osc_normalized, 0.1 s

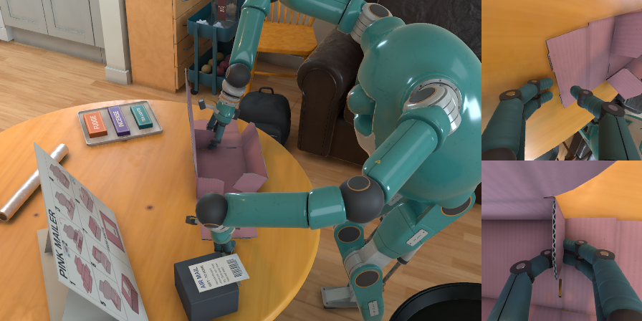R 559 -111 18, 34 14 -93, 9 -99 -12, 0, tips 0 -7 144, 12 8 145, -12 7 141. L 536 284 27, -21 -52 -82, -23 -79 56, 26, tips 0 22 146, 12 -21 147, -12 -22 147. Base. Camera 640 1226 970, -10 -79 -60, -99 10 4

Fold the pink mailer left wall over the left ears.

[0.000, 0.000, 0.000, 0.000, 0.000, 0.000, 1.00, 0.000, 0.000, 0.000, 0.000, 0.000, 0.000, 0.000, 0.000, 0.000, -0.005, -0.002, -0.010, 0.000, 0.000, 0.000, 0.58, 0.000, 0.000, 0.000, 0.000, 0.000, 0.000, 0.000, 0.000, 0.000, 0.000, 0.000, 0.000]
